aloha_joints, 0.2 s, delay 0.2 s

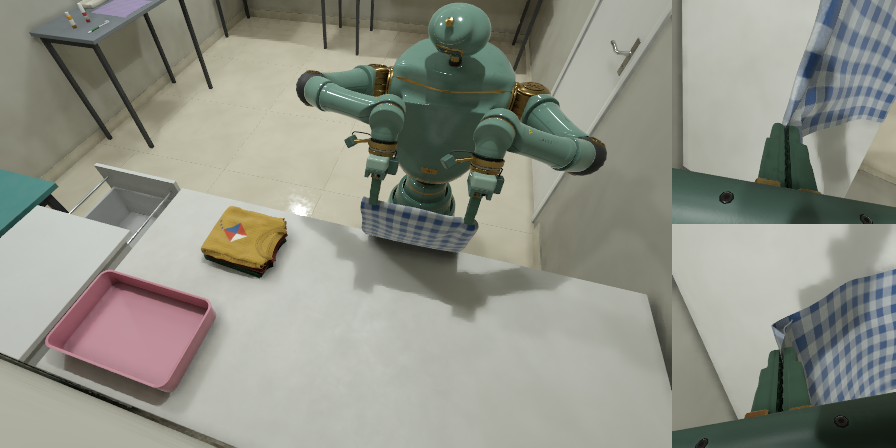R joints 123 28 -91 91 121 -106 6, 591 -119 310, 42 0 -91, -91 -1 -42, 2. L joints 108 25 -70 91 120 -129 17, 591 117 315, 42 1 -91, -91 0 -42, 2. Torso joints 263. Base. Camera 1186 -1 964, -59 -22 -78, -31 95 -3
[1.883, 0.438, -1.216, 1.580, 2.089, -2.245, 0.299, 0.02, 2.139, 0.490, -1.593, 1.593, 2.106, -1.845, 0.108, 0.02, 0.263, 0.000, 0.000, 0.000]

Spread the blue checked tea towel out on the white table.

[1.816, 0.408, -1.163, 1.530, 1.971, -2.229, 0.230, 0.00, 2.092, 0.475, -1.581, 1.544, 2.018, -1.802, 0.060, 0.00, 0.261, 0.000, 0.000, 0.000]
